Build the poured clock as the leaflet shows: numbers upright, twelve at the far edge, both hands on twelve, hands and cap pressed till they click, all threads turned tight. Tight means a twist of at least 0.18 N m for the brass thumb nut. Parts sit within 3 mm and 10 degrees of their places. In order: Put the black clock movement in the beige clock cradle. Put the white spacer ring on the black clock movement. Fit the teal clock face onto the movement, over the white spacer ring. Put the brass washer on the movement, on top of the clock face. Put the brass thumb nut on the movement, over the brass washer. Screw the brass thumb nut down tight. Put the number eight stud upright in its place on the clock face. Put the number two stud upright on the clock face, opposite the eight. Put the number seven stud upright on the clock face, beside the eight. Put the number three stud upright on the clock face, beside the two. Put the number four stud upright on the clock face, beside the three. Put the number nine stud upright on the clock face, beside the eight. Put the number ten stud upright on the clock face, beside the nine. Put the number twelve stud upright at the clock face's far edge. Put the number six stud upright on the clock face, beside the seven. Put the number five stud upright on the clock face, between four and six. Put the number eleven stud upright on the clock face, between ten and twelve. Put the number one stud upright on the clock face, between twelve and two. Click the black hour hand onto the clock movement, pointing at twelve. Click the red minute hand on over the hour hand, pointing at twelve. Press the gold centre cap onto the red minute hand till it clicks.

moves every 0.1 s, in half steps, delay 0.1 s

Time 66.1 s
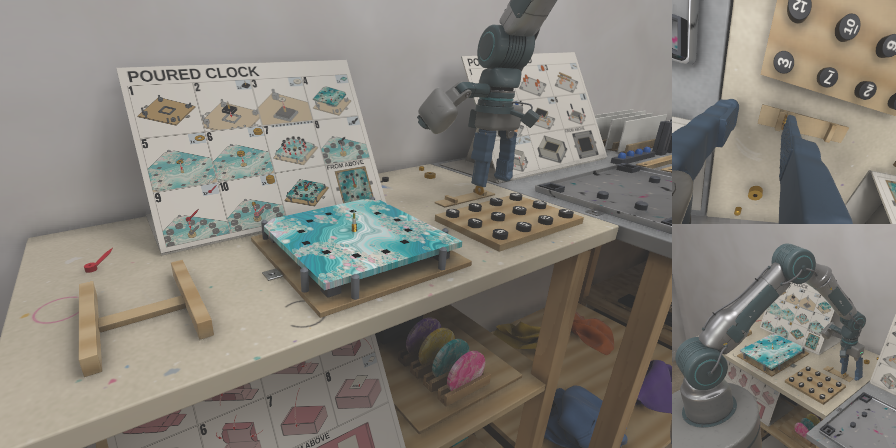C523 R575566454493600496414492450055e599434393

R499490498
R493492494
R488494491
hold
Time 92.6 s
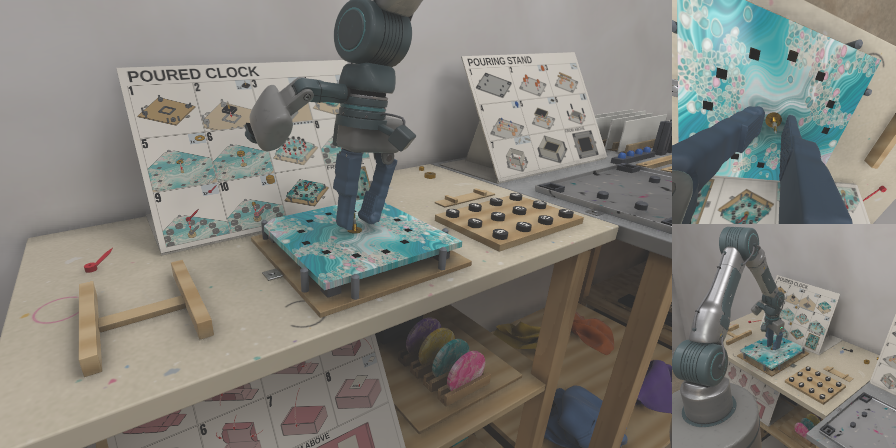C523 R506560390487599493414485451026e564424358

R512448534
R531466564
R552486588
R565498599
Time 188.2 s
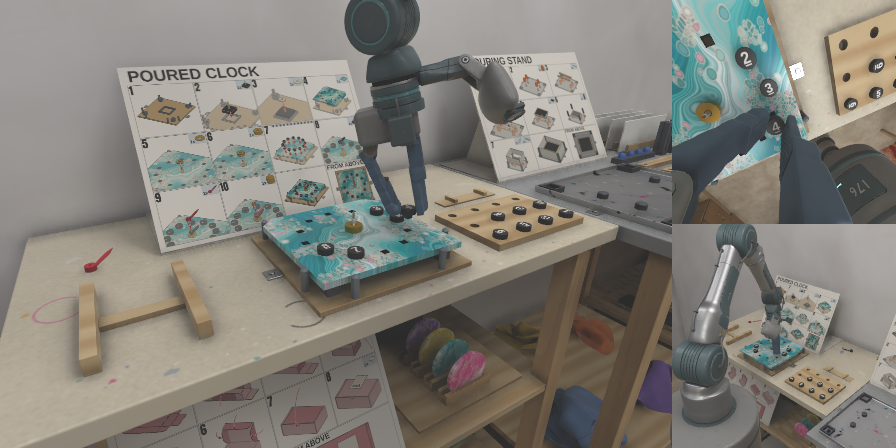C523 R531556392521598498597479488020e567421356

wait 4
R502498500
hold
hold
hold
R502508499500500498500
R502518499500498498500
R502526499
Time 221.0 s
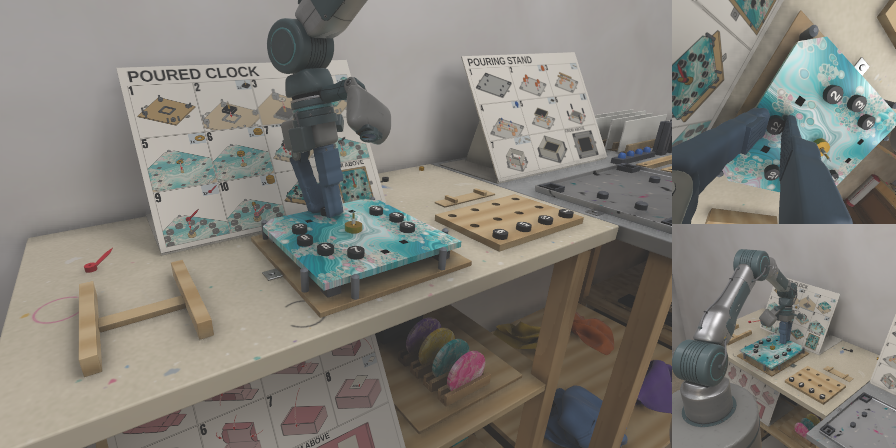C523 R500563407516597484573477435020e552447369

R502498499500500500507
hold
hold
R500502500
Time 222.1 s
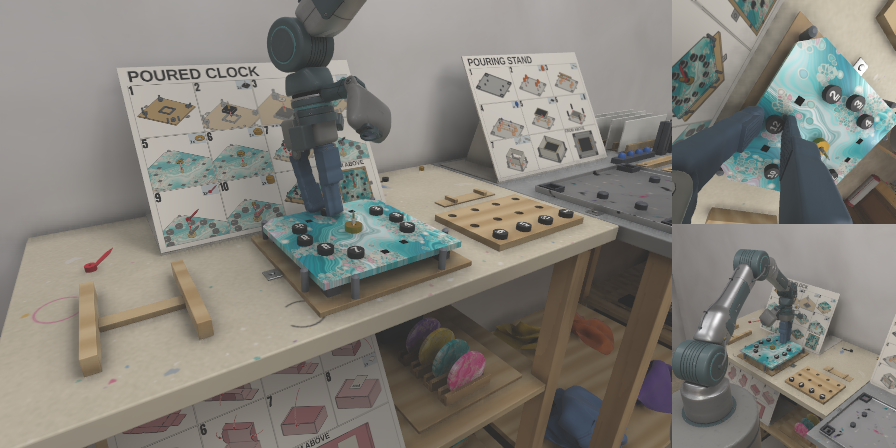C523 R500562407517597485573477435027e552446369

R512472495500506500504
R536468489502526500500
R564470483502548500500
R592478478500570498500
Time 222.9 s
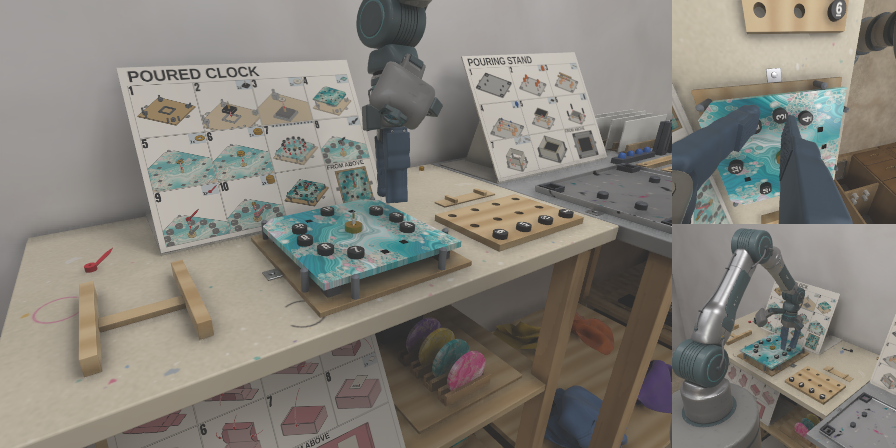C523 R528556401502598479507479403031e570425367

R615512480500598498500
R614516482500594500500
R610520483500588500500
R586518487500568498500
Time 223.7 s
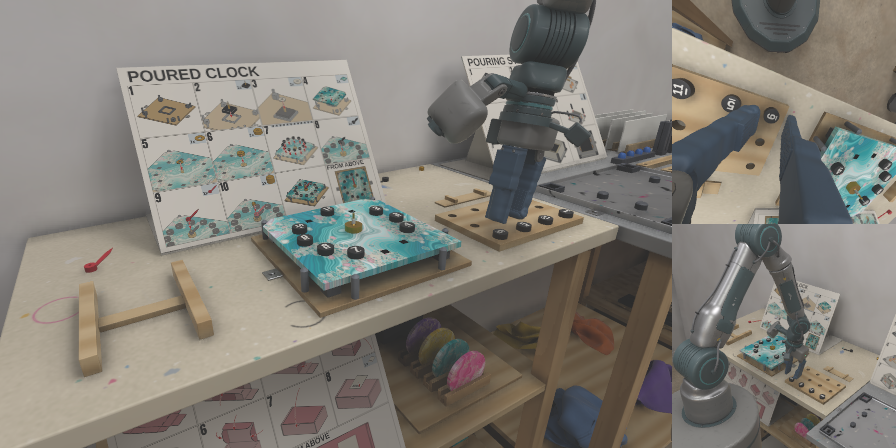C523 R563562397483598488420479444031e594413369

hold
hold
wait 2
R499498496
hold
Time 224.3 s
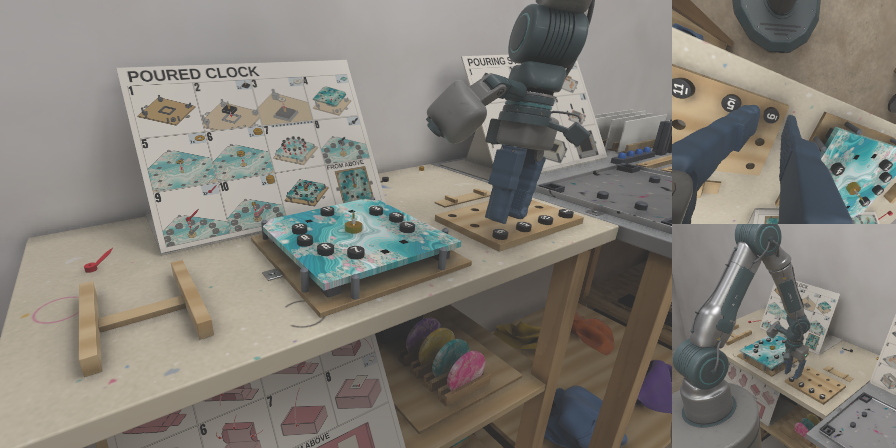C523 R563562396483598488420479443031e593413369

hold
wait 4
R500506498500500500496
R500516500
R502524500
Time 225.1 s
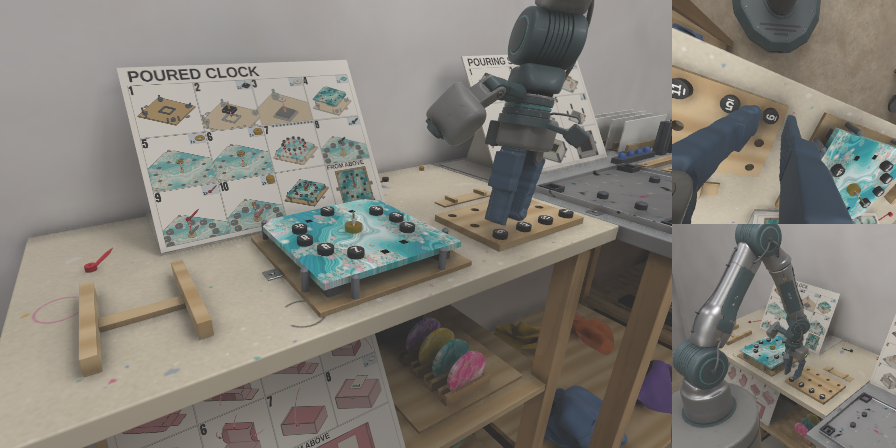C523 R563563396484598488420479443027e593413369

R502526499
R500520498
R500512498
R500506498
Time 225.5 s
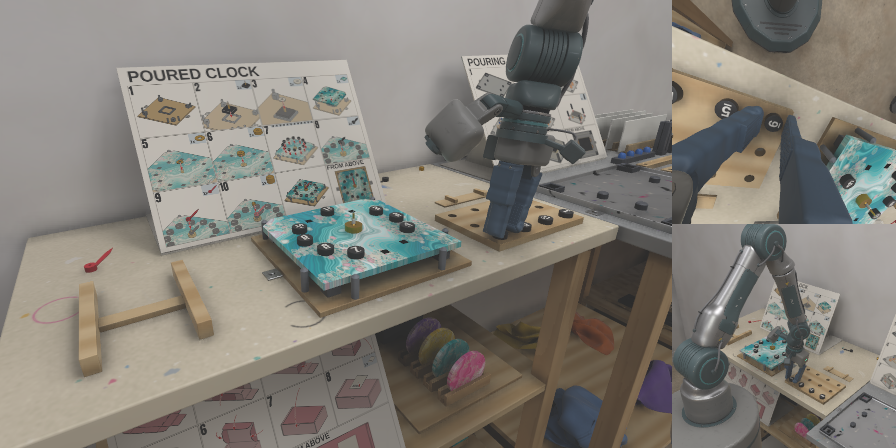C523 R563568397484598488420479443027e591417373

R502504499
R502502499
hold
R501500496500500502474
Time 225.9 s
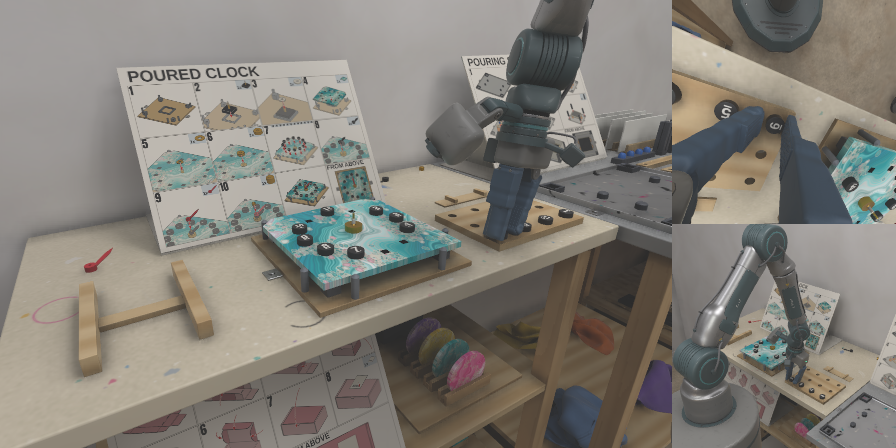C523 R563569397484598488421479443026e591418374

hold
R501500496500500500500
hold
hold
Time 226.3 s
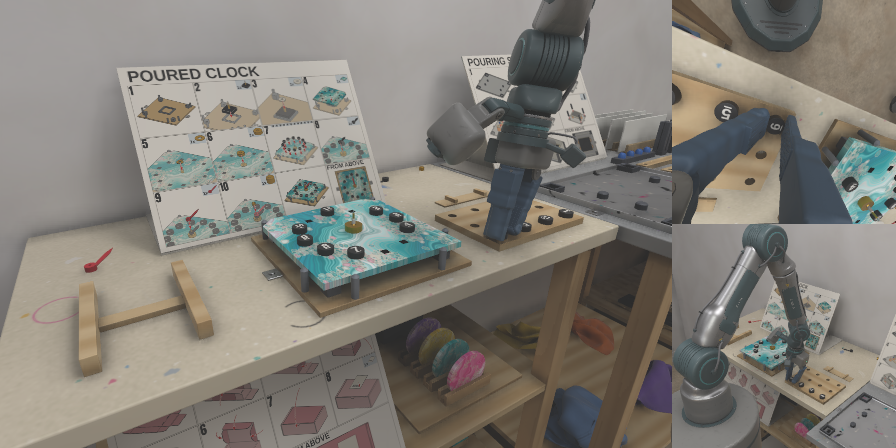C523 R563569397483598488421479443020e591418374

R500500498
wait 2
R500494498
R500488498
R500478498
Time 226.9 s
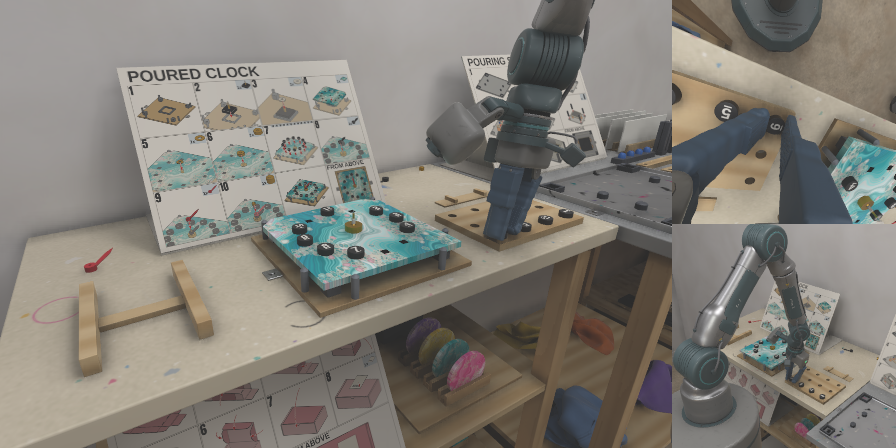C523 R563569397483598488421479443020e591418374

R499468496
R492464492500492500500
R479462484500478500500
R454460470498452500500
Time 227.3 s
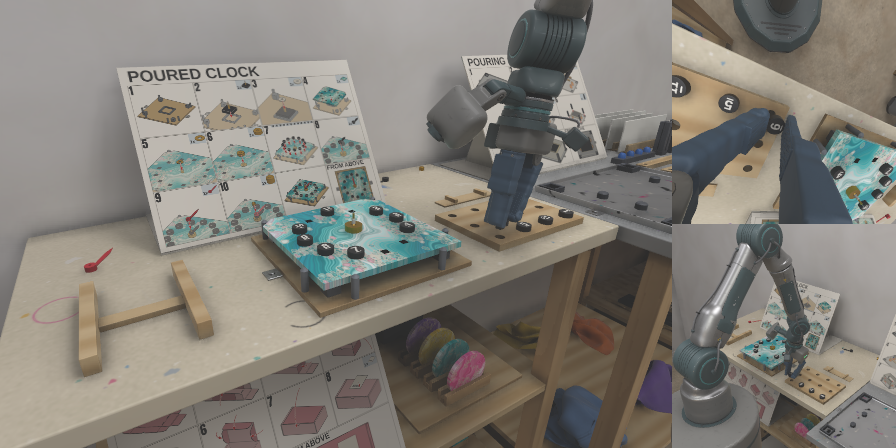C523 R562563396484598487423479440020e593414370

R433460456498430500500
R416466448498416500500
R411474446498408501500
R409482446498406501500
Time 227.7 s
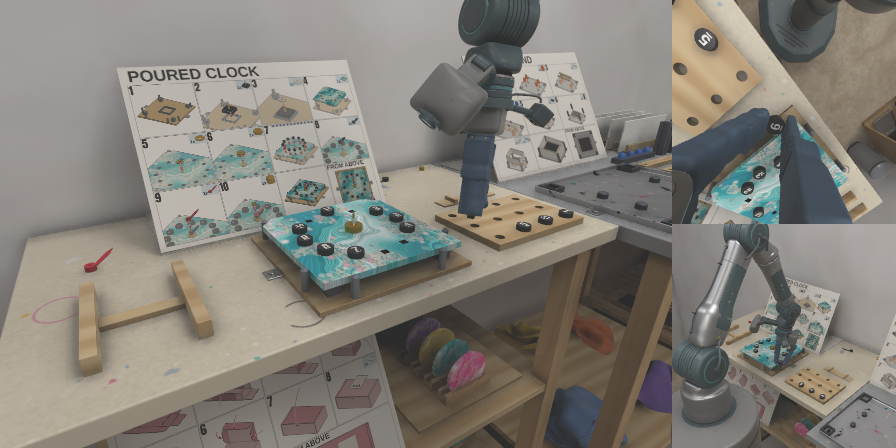C523 R547555387493598480464479409020e586412361

R408488448498406501500
R409498452498406501500
R414510457496412501500
R433512470498434501500
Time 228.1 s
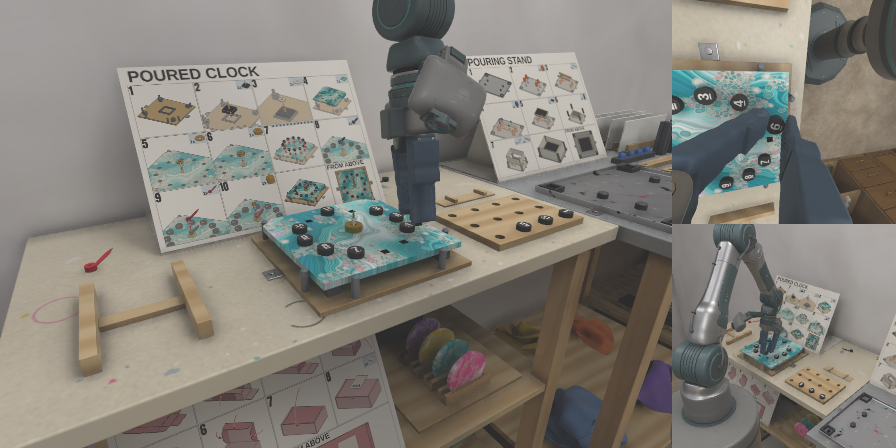C523 R528554376508598479532478408020e572416354

R457508481500456502500
R482502491500478502500
hold
hold
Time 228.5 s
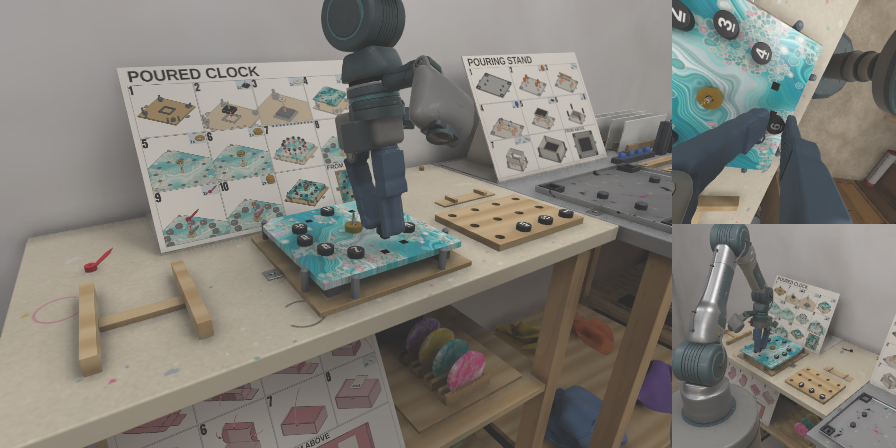C523 R520556372514597482557477421020e563421351

hold
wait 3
R504498501
hold
hold
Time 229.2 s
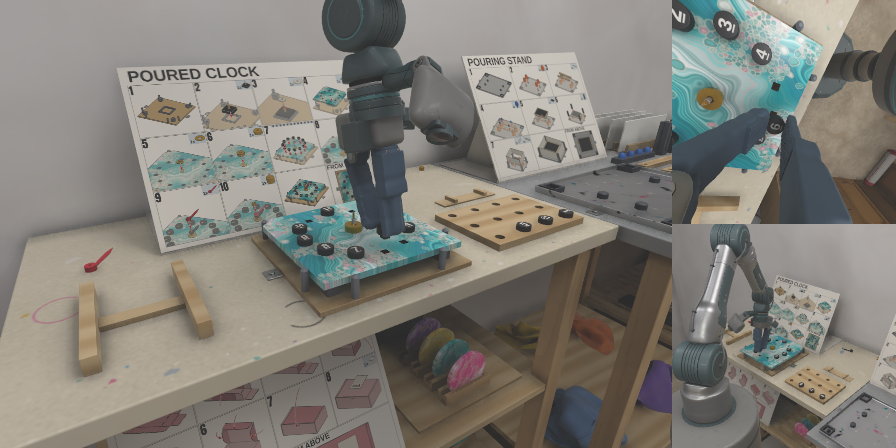C523 R520556373513597481556477421020e563421352

hold
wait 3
R501508496500498500500
R501518496500496500500
R501526496
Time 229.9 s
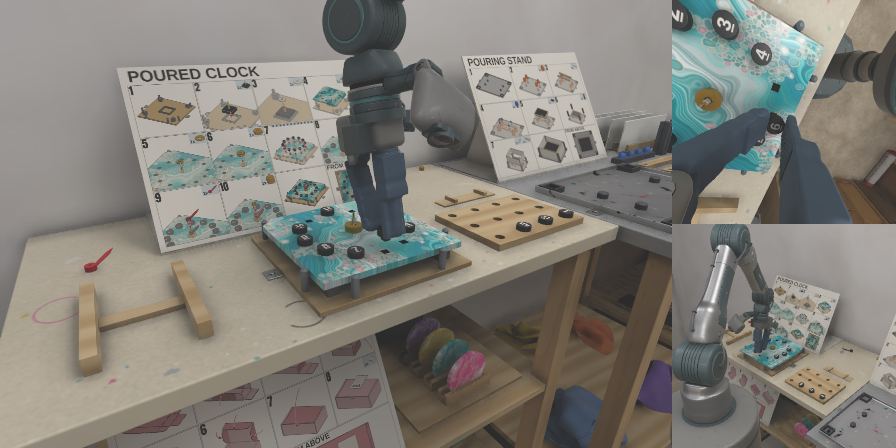C523 R520557372514597481557477421020e563421352

R500526498500498500500
R502522499
R502512499
hold
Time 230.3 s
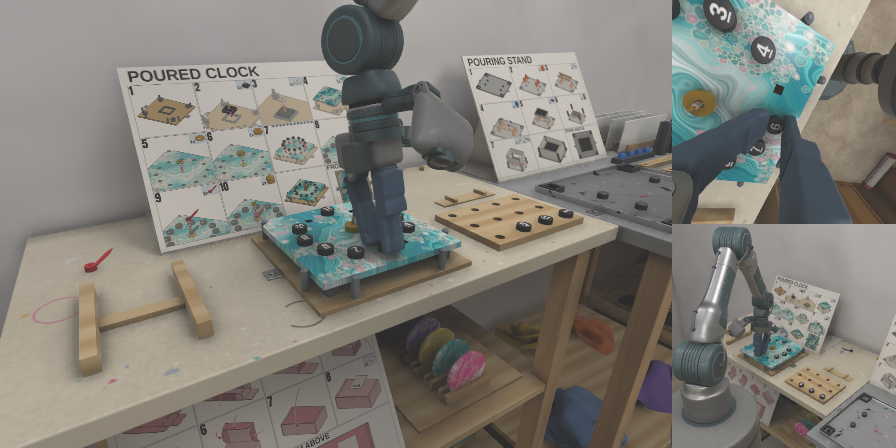C523 R520563372514597482558477422020e560424353

R502500500
hold
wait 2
R500498498502500500510
R500498498502500500507
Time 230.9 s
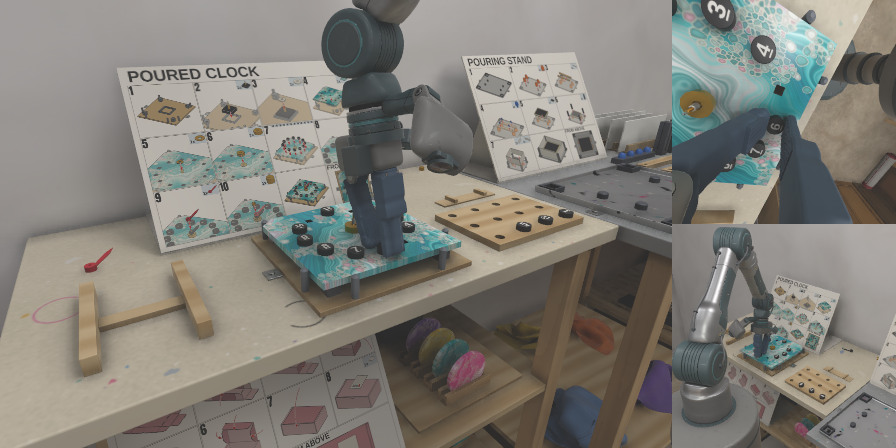C523 R520563372514597482558477422020e560425353

hold
R501500502
hold
hold
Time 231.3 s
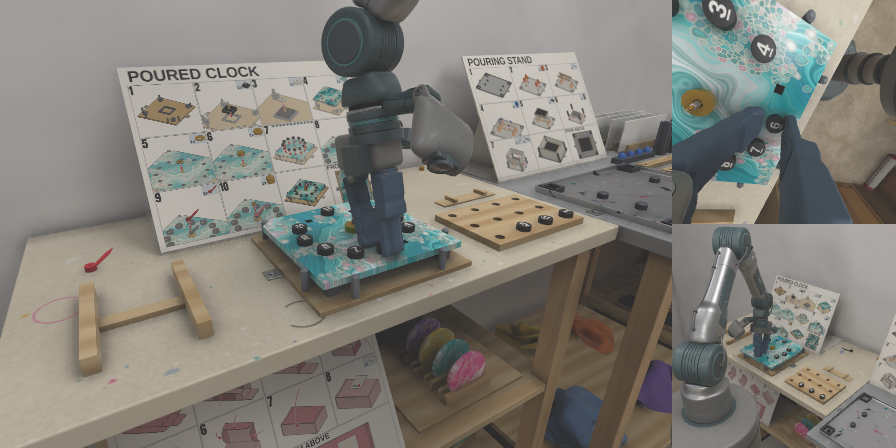C523 R520563372514597482558478422026e560424353

R504496499
R504492499
R504484499
R510474501500498500504
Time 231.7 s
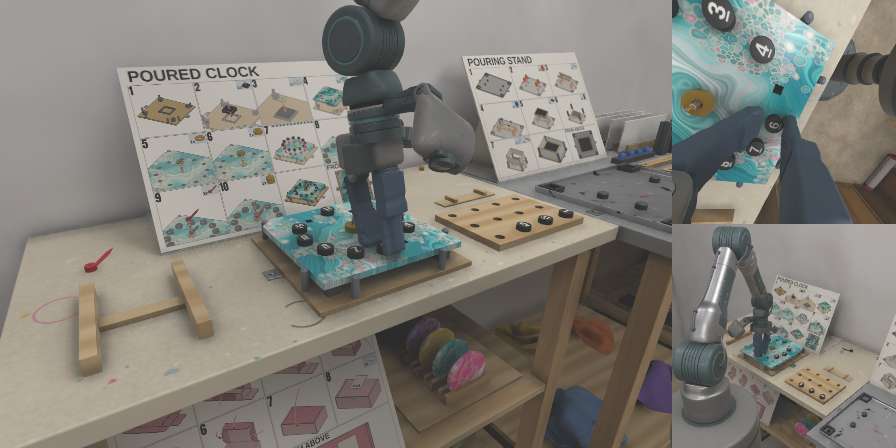C523 R520562372514597482558477422027e560424353

R532470512500496500500
R559472528500494502500
R588480543500490502500
R606486552500488500500
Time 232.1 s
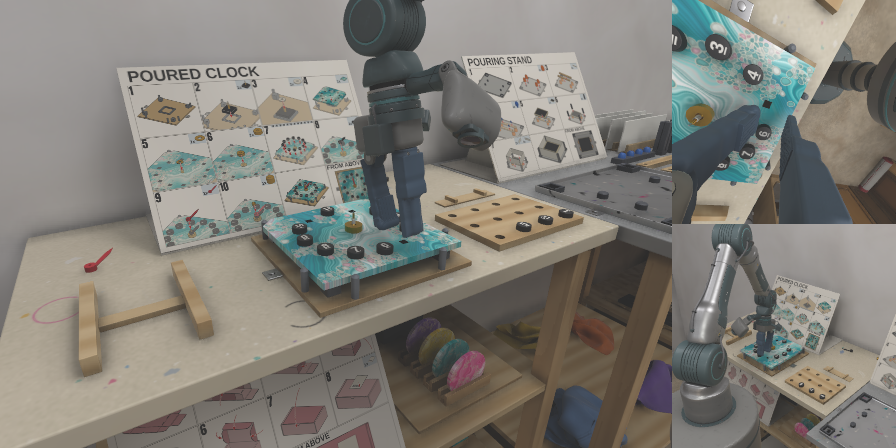C523 R529557376514598483561478424031e566419353

R616496555500482500500
R618502555502476500500
R616510556502476499500
R613516558502482499500
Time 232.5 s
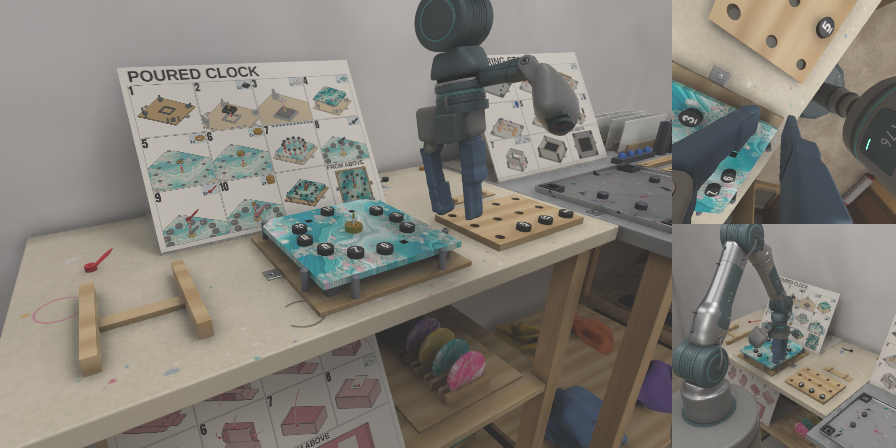C523 R552557388514598485572479434031e578415359

R611522557502486499500
R606520554502488499500
R584516542502492499500
R557510527502494499500
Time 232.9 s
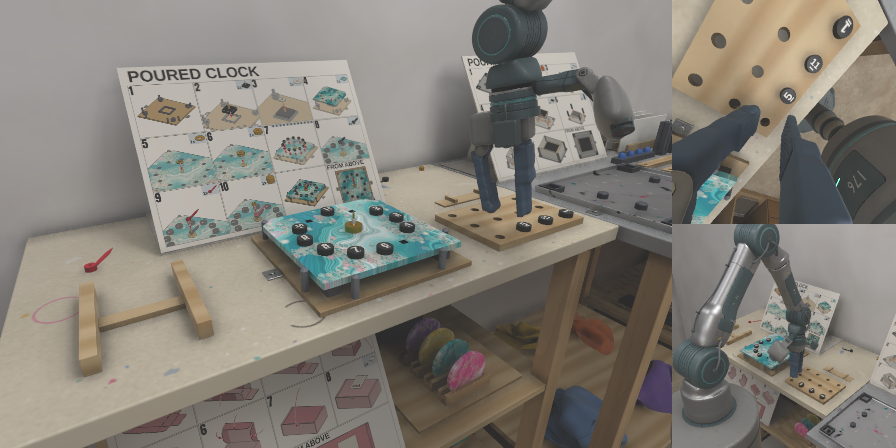C523 R575561401515598487578480441031e588415368

R528504513
hold
hold
hold
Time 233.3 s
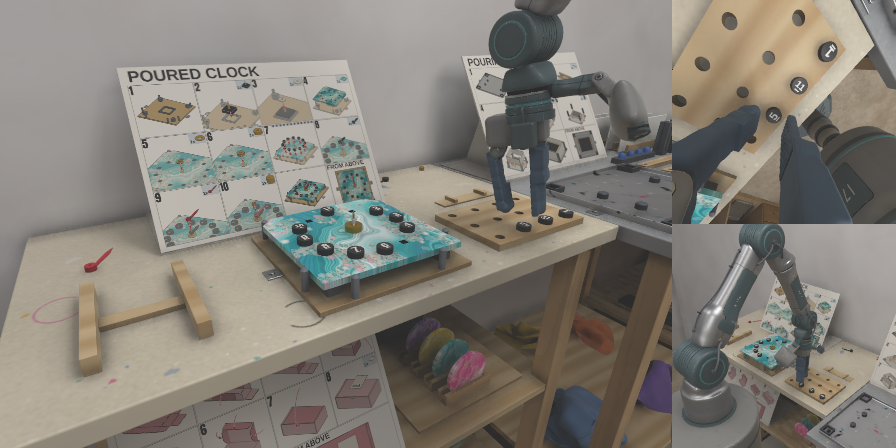C523 R580562404516598488579480442031e592416371

hold
hold
R499498496
hold
hold
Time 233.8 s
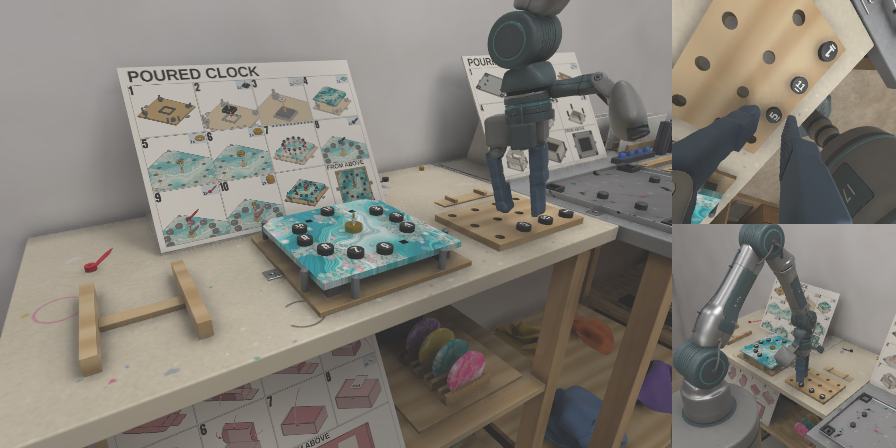C523 R580562403516598488579480442031e592416371

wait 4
R500506498500500500496
R503516497
R505524497
R505524497500502500500
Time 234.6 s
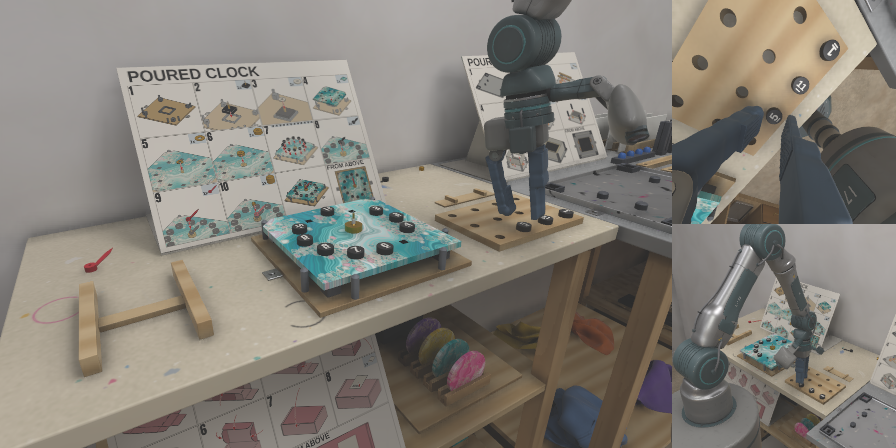C523 R580564403516598488579480442027e591417373

R503518497
R500512498
R498508500
R498506500
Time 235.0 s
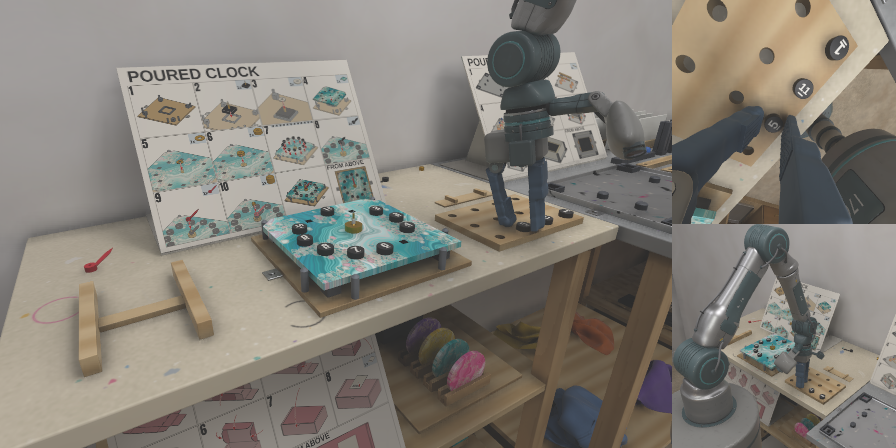C523 R581569403516598487579479442027e590420376

hold
R501502496500500500474
hold
hold
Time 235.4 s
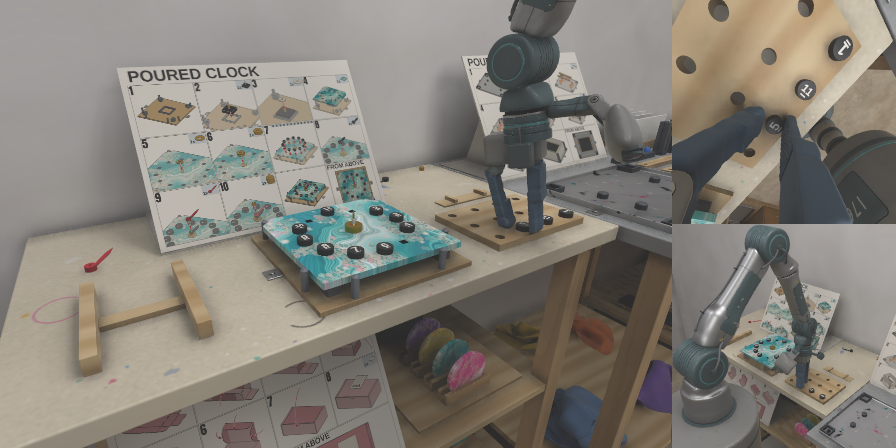C523 R580569404516598488579480442026e590420376

hold
hold
hold
R501494496
R501488496
